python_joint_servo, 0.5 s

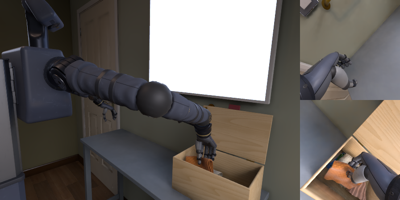R joints 31 79 -49 83 82 -50 0, 466 -542 123, -26 -1 -97, 96 3 -26, 4, tips 15 41 122, 22 60 125, 4 60 125, -12 56 122, -27 57 109. L joints 76 57 -100 99 53 -34 38, 580 241 149, 6 -2 -100, -92 39 -6, 52, tips 14 -14 124, 21 -80 126, 4 -80 126, -12 -81 121, -28 -83 109. Torso joints 799. Camera -224 -815 506, 77 62 -15, 63 -77 1
right.servo_j([0.546, 1.377, -0.859, 1.450, 1.434, -0.870, -0.004])
right.gripper.move(0.004)
right.move_thumb(0.015, 0.041, 0.122)
right.move_index(0.022, 0.060, 0.125)
right.move_middle(0.004, 0.060, 0.125)
right.move_ring(-0.012, 0.056, 0.122)
right.move_little(-0.027, 0.057, 0.109)
left.servo_j([1.322, 0.994, -1.740, 1.730, 0.919, -0.597, 0.670])
left.gripper.move(0.052)
left.move_thumb(0.014, -0.014, 0.124)
left.move_index(0.021, -0.080, 0.126)
left.move_middle(0.004, -0.080, 0.126)
left.move_ring(-0.012, -0.081, 0.121)
left.move_little(-0.028, -0.083, 0.109)
torso.move(0.799)

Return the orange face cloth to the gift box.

right.servo_j([0.639, 1.313, -0.925, 1.369, 1.416, -0.898, -0.010])
right.gripper.move(0.000)
right.move_thumb(0.017, 0.055, 0.117)
right.move_index(0.020, 0.050, 0.122)
right.move_middle(0.005, 0.055, 0.123)
right.move_ring(-0.012, 0.055, 0.122)
left.servo_j([1.323, 0.994, -1.740, 1.731, 0.920, -0.598, 0.670])
left.move_thumb(0.015, -0.014, 0.124)
